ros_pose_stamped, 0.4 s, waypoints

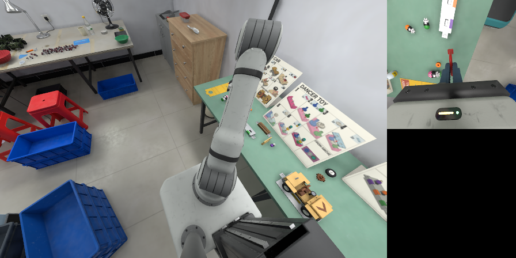R 477 -397 156, 1 0 -100, -28 96 -1, 6. Base. Camera -12 120 757, 51 -24 -83, -42 -91 0
pose: {position: {x: 0.4766, y: -0.3969, z: 0.1555}, orientation: {x: -0.144, y: 0.990, z: -0.002, w: 0.005}}
gripper: {position: 0.0055}
base: {forward: 0.0000, left: 0.0000, turn_left: 0.000}

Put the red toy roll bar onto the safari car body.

pose: {position: {x: 0.3408, y: -0.4019, z: 0.1881}, orientation: {x: 0.093, y: 0.996, z: -0.002, w: 0.002}}
gripper: {position: 0.0000}
base: {forward: 0.0002, left: 0.0000, turn_left: 0.000}
